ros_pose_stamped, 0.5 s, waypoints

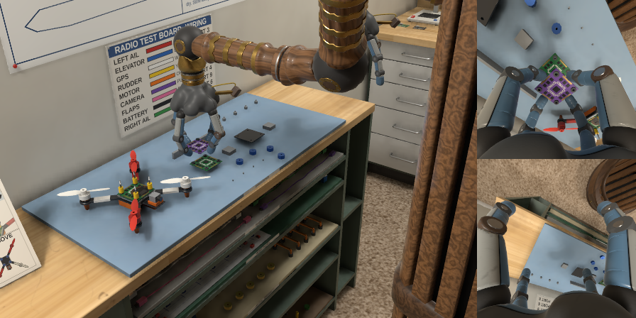R 602 -354 1061, 0 0 -100, 0 100 0, 195, tips 0 -110 179, 109 0 179, 0 109 179, -109 0 179. L 658 156 948, 0 0 -100, -94 -33 0, 62, tips 0 41 178, 41 0 179, 0 -41 179, -41 0 179. Base. Camera -449 736 1598, 73 -47 -49, -55 -83 -3
right_pose: {position: {x: 0.6019, y: -0.3538, z: 1.0607}, orientation: {x: 0.000, y: -1.000, z: 0.000, w: 0.001}}
right_gripper: {position: 0.1954}
right_thumb: {thumb_x: 0.0000, thumb_y: -0.1096, thumb_z: 0.1789}
right_index: {index_x: 0.1094, index_y: 0.0000, index_z: 0.1790}
right_middle: {middle_x: 0.0000, middle_y: 0.1094, middle_z: 0.1790}
right_ring: {ring_x: -0.1094, ring_y: 0.0000, ring_z: 0.1790}
left_pose: {position: {x: 0.6584, y: 0.1560, z: 0.9480}, orientation: {x: 0.817, y: -0.577, z: 0.000, w: 0.002}}
left_gripper: {position: 0.0625}
left_thumb: {thumb_x: 0.0000, thumb_y: 0.0406, thumb_z: 0.1784}
left_index: {index_x: 0.0409, index_y: 0.0000, index_z: 0.1787}
left_middle: {middle_x: 0.0000, middle_y: -0.0414, middle_z: 0.1786}
left_ring: {ring_x: -0.0409, ring_y: 0.0003, ring_z: 0.1786}
base: {forward: 0.0000, left: 0.0000, turn_left: 0.000}

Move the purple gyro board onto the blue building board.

right_pose: {position: {x: 0.6020, y: -0.3536, z: 1.0607}, orientation: {x: 0.000, y: -1.000, z: 0.000, w: 0.001}}
left_pose: {position: {x: 0.6841, y: 0.0568, z: 0.9197}, orientation: {x: 0.810, y: -0.586, z: -0.001, w: 0.001}}
left_gripper: {position: 0.0477}
left_thumb: {thumb_x: 0.0000, thumb_y: 0.0372, thumb_z: 0.1773}
left_index: {index_x: 0.0350, index_y: 0.0000, index_z: 0.1768}
left_middle: {middle_x: 0.0000, middle_y: -0.0365, middle_z: 0.1771}
left_ring: {ring_x: -0.0349, ring_y: 0.0003, ring_z: 0.1767}
base: {forward: -0.0001, left: 0.0000, turn_left: 0.000}
